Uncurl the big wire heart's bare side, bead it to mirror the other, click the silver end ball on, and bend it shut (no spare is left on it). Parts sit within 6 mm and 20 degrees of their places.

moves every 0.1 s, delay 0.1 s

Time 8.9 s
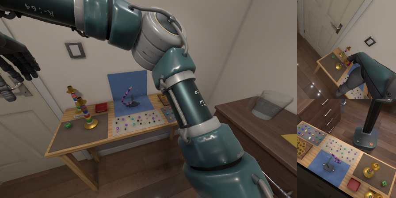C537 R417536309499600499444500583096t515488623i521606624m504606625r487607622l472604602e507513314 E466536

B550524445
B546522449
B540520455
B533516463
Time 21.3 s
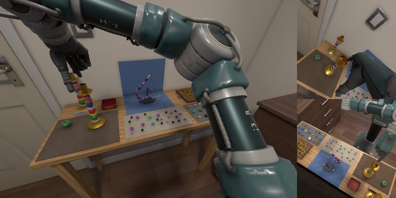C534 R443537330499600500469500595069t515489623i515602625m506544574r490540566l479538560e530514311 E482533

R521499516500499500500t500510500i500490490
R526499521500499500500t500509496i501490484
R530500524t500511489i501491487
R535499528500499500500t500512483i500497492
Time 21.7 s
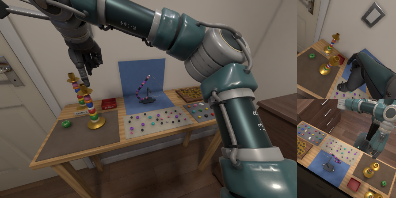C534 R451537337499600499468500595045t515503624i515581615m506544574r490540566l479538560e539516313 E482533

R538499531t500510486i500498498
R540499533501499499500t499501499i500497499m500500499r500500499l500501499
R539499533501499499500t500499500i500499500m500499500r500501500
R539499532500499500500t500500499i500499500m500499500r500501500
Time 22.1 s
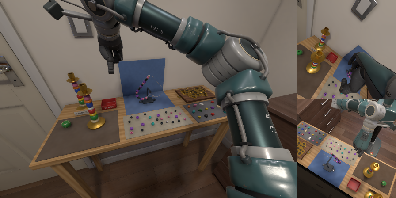C534 R467537350499600500467500594029t516516609i516576607m506544574r490540566l479539560e551521315 E482533

R540499532500499500500t500505496i500498499m500500498r500500499l500500499
R540499533t501503497i500501500m500501500r500499500l501500500
R539499533501499499500t500500501i500499500
R538501531t501500499i500502501r500500501l500500501
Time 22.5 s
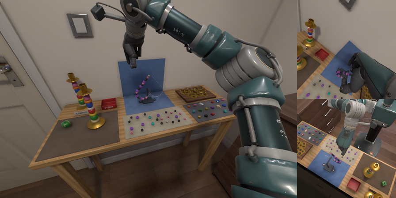C534 R484536364499600499465500594027t516518607i516575607m506543573r490540565l479539559e562526315 E482533

R537504529500499500500t500500499
R531511525500498500500i500501500
R524517520
R515520512
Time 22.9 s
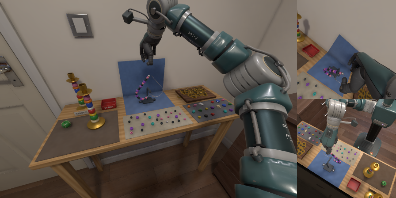C534 R499539377500600499463500593028t516518607i516576608m506544574r490540566l478539560e568531315 E482533

R508520505501499500500
R502516501
R500512499
R499506498
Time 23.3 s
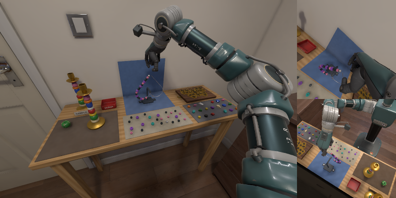C534 R504547381500600500462500592028t516518607i516576607m506544574r490540566l478539560e573536315 E482533

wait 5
R499499498
hold
hold
R499499498
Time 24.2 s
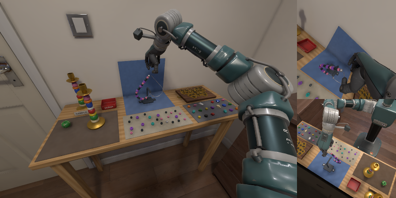C534 R503548381500600500462500592028t516518607i516576607m506544574r490540566l478539560e574537315 E482533

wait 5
R499504501500499500500
R498510504
R497516508
R497519509e500506502
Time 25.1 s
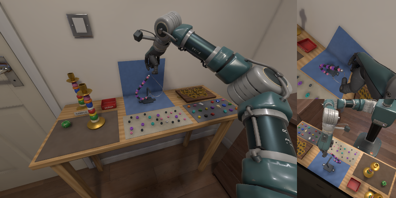C534 R503550382500600500461500592028t516518607i516576607m506544574r490540566l478539560e574537315 E482533

R497517507500500499500
R499512504
R499511502
R499511501
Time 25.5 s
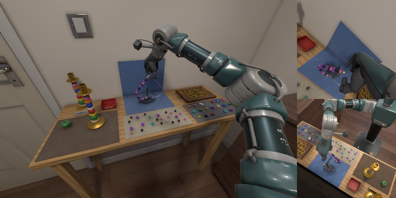C534 R502557385500600500461500592028t516518607i516576607m506544574r490540566l478539560e573539316 E482533

R498508502
R497504503
R497501505
R497498505
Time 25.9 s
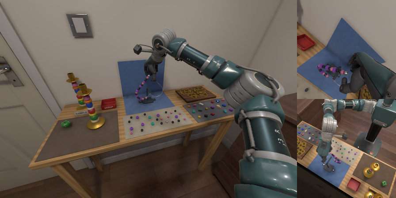C534 R502561387500600500461500592028t516518607i516576607m506544574r490540566l478539560e573541317 E482533

R500494504
R503490501
R506490501
R508491501
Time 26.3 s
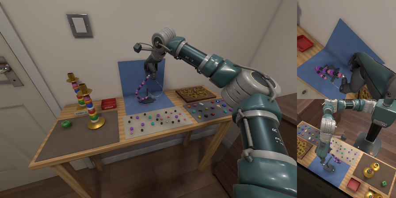C534 R502559389500600500461500592028t516517607i516576607m506544574r490540566l478539560e572540317 E482533

R509492502
R509492502
R508493501
R507495501
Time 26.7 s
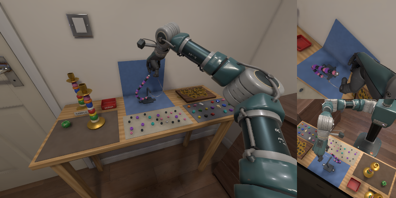C534 R506556390500600500461500592028t516517607i516576607m506544574r490540566l478539560e572539317 E482533

R506496501
R505497500
hold
hold
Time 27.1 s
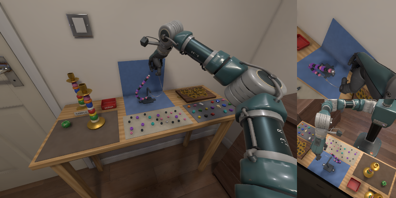C534 R508555391500600500461500592028t516517607i516576607m506544574r490540566l478539560e573539316 E482533

R499499499
hold
Rt500503500i500497500
R496497497t501509500i501492500
R492494496t500507500i500496500
R490485496t500502499i500498499m500500499r500500498l501500499
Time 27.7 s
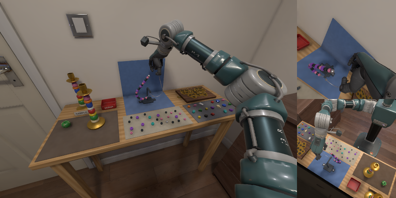C534 R508554391500600500461500592023t517520607i517573607m506544574r490540566l478539560e573539316 E482533

R492479494t500501499i500499499m500500497r500500497l501500497
R500483484t500496500i500498500m500499500r499500500l501500500
R510493471500501500500t500502500i500496501r500500501l500500501
R518499459500505500500t500504500i500496501m500500502r500500502
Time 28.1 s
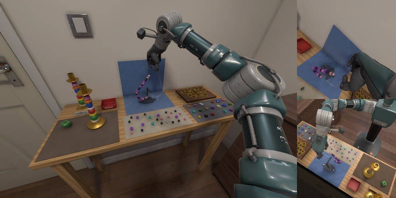C534 R506548388501600500461500592018t517524606i517570607m506544572r490540564l479539558e571536316 E482533

R521500451500508500500t500504500i500496500
R522500447500509500500t500503500
R523504449499509500500t500499500i500499500
R527514456499509500500t500501499i500497499m500500499r500500499l500500499e535511476
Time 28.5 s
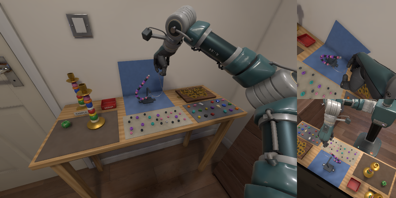C534 R514548369500600501470499595013t517527606i517566608m506543574r490540566l479539560e586538308 E482533

R531525465499509500500t501500500i500499500m500500501r500501500l500499500e535515474
R534535477499509500500i500499500m500500501r500501500l501500500
R533541487499509500500t500503499i500497499m500500498r500500498l500500499
R532544493499509500500t500502500i500501500m500501500r500499500l500501500
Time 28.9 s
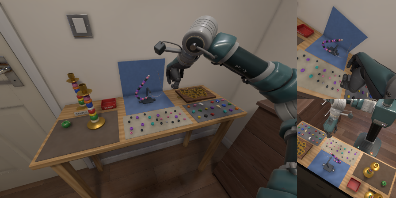C534 R527558355500600501483499599012t518527606i518565607m506543574r490541566l479539559e600544298 E482533

R532545495499510500500m500500501l500500501
R532545495500510499500i500502501m500500501r500500501
R530545495500509499500
R524543496500509500500
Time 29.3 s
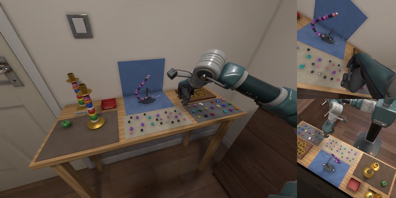C534 R541577353500600500497500600010t518529606i518565608m506543574r490540566l479539560e610554288 E482533

R517539497500509500500
R508532498
R502523498500502500500
R500512498500501500500
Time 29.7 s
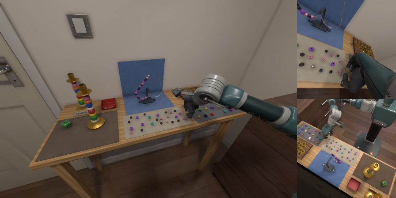C534 R549593352500600500508500600010t518529606i518565608m506544574r490540566l479539560e614560281 E482533

hold
hold
hold
R499499500
hold
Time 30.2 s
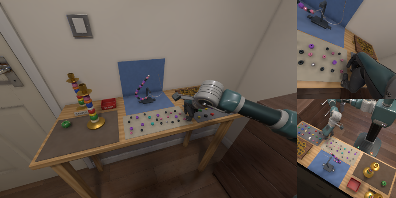C534 R549597352500600500509500600010t518529606i518565608m506544574r490540566l479539560e615560280 E482533

hold
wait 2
R497507499
R495513500
R495514500
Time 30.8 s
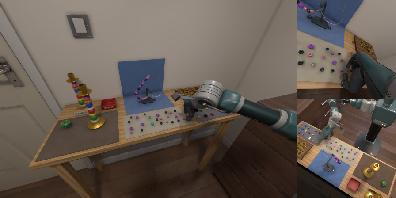C534 R549598352500600500509500600010t518529606i518565608m506544574r490540566l479539560e615560281 E482533

R498512499
R500508499
R500505499
hold
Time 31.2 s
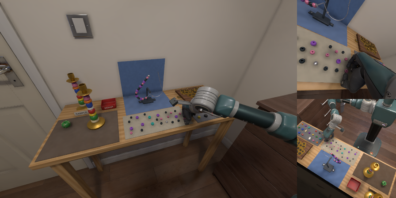C534 R548603353500600500509500600010t518529606i518565608m506544574r490540566l479539560e614561281 E482533

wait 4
Ri499500500
hold
hold
Rt500505500i501495500
hold
hold
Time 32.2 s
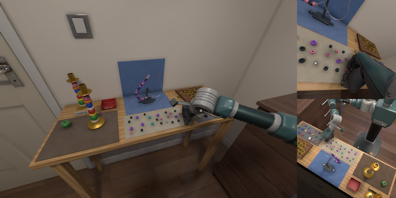C534 R548603353500600500509500600007t518531606i518563608m506543574r490540566l479539560e614561281 E482533

Ri500495500
Ri500495500
Rt500501500i500495500
Rt500499500i500500499l500500499
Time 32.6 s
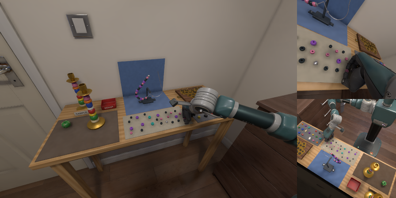C534 R548603353500600500509500600002t517534606i518558608m506543574r490540566l479539560e614561281 E482533

Rt500502498i500498498m500500498r500500498l500500498
R499496499m500500497r500500497l501500497
R499489499t500502499i500498500m500500497r500500497
R498479499501498499500m500500497r500500497l501500497
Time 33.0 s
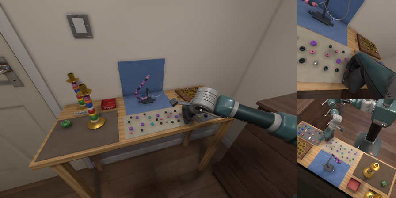C534 R548602353500600500509500600001t517535605i518558607m506543572r490540564l479539558e614561281 E482533

R496469500500494497500m500500497
R491458501500491496500i500497499r500501498l500501498
R483451502500490495500t500502500e488482518
R477447503500489495500
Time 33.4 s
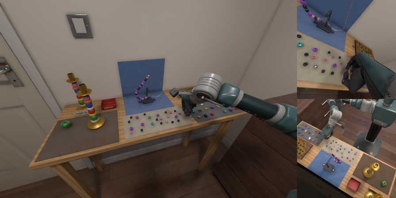C534 R546591353503600500502500600001t517535606i518557608m506544569r490540561l479539555e613559284 E482533

R474446504500488494500
R474448504499488494500
R474447504500488495500
R473447505500488495500
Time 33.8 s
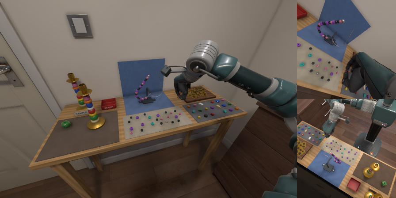C534 R535566355512599501483501599001t517534606i518557608m506543568r490541561l479540555e604549294 E482533

R472449507500488495500
R471455515500489495500
R471465528500489495500e464475520
R471479540500488495500
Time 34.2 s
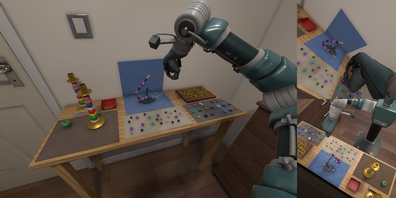C534 R524546360519598503467503594001t517534606i518557608m506543568r490541561l479540555e591538304 E482533

R473491547501488495500
R478501546501489495500t501503499i501497499
R483505539501490495500t501504498m500501499r499501499l500500499
R489507527501492497500i501496498m500501498r499501498
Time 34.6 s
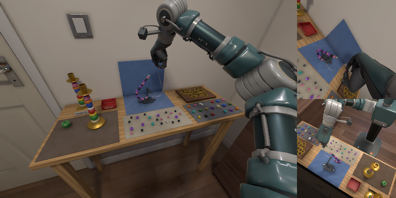C534 R514543379525597506452507587001t518535606i519557608m506544568r490541561l479540555e576532312 E482533

R495508515m500500497l500501498
R500507506t500503499m500500498r500501498
Rt500502499i500497498r500500499
R500501499m500500501r500500501l501499501
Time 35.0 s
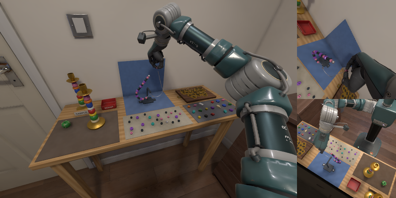C534 R512546385527596508447508585001t518535606i519557608m506544566r490542559l478541553e570533315 E482533

Rm500500502
hold
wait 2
R499499498500500499500
hold
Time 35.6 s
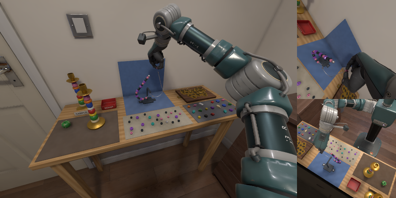C534 R512546385526596508447507585001t518534606i518557608m506544567r490542560l479540554e571533315 E482533

hold
hold
R500504499
R500509499500500501500
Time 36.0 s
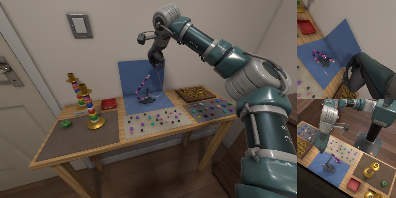C534 R512546385527596508447508585001t518534606i518557608m506544567r490542560l479540554e570533315 E482533

R501509499
R501505499
R500503498
R500503498
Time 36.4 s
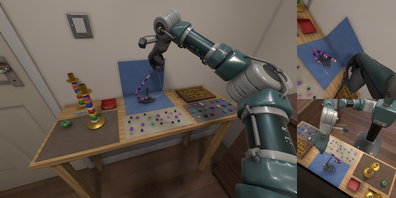C534 R513549385526596508447507585001t518534606i518557608m506544567r490542560l479540554e572535315 E482533

R500503499
R501503499
R500502499
hold
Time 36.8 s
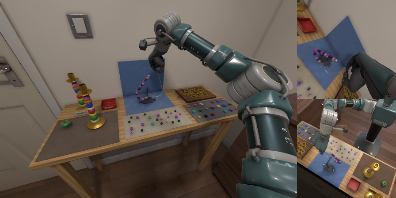C534 R513551385526596508447507585001t518534606i518557608m506544567r490542560l479540554e573536315 E482533

hold
R500500499i500498499m500500501r500500501l500500501
R500502499t500501500i500499500m500500501r500500501l500500501
R500502499t500499500i500501500m500500499r500500499l500500499
Rt500498500i500501500m500500499r500500499l500500499
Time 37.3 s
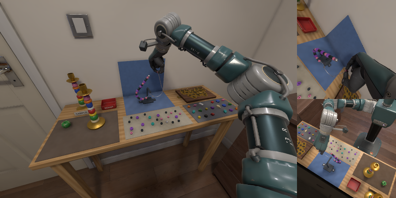C534 R513552385526596508447507585001t518534606i518557608m506544568r490542560l478540555e573536315 E482533

R499497498t500498500i500502499
R498493498t500497501i500503500
R496486497t500495501i499507500m500500501r500500501l501500501
R494482495t500497500m500500504r500500502l500500502
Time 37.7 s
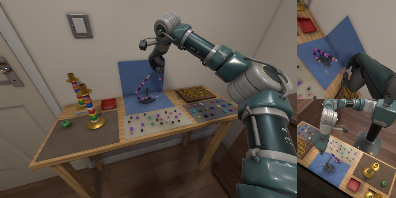C534 R513550385526596508447507585006t518531607i518560608m507544567r490541559l478540554e573536315 E482533

R495486483m500500505r500500503
R498495469499500501500m500500505r500501503l500500502
R497504457499501503500m500500504r500500502
R492511453499501505500r500500502l500500502
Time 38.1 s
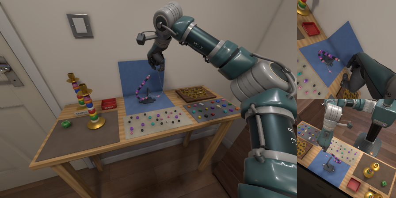C534 R512546377525596508447507585011t518529607i517565608m507544572r490542563l478540556e574533314 E482533

R481523460498500506500e516509494
R473533471498500506500r500500502l500500502
R468540482497500505500r500499501
R467542489498500505500r500499501
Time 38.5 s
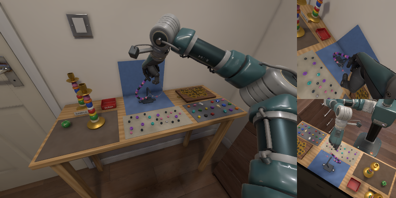C534 R503557362518598506447504585011t518529606i517565608m507544574r490541565l478540558e580537312 E482533

R466544492498500506500r500499501
R466543492498500506500l501499501
R467543492498500506500
R468542492499500506500
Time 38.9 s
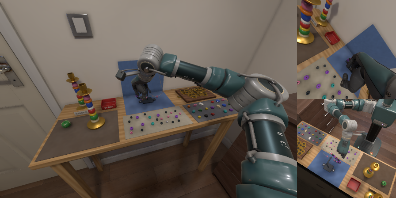C534 R489575359510599503447503585011t518529606i517565608m507544574r490540566l478539559e577543316 E482533

R475542493499500506500
R483539495499500506500
R492531497499500505500
R497522498
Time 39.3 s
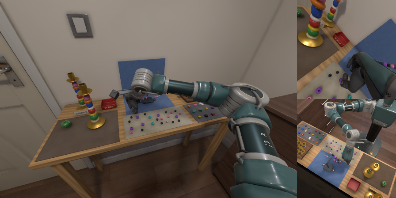C534 R479592357502600500447500585011t518529606i517565608m507544574r490540566l479539560e573552319 E482533

R499512499
hold
hold
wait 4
R498506497e500500500
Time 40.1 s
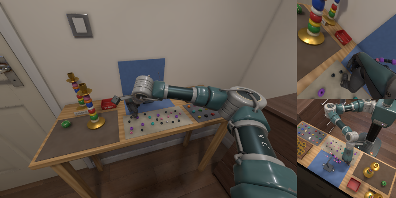C534 R479597357500600500447500585011t518529606i517565608m507544574r490540566l479539560e574555319 E482533

R496513495e499504501
R496515495e499505501
R498512497
R499507499
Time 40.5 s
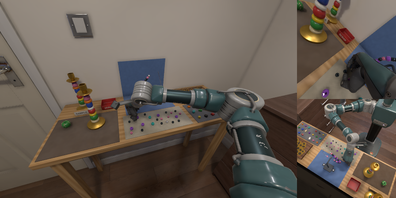C534 R478602356500600500447500585011t518529606i517565608m507544574r490540566l479539560e573556320 E482533

R500504499
hold
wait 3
Rt499503500i500497500
Rt500505500i501495500
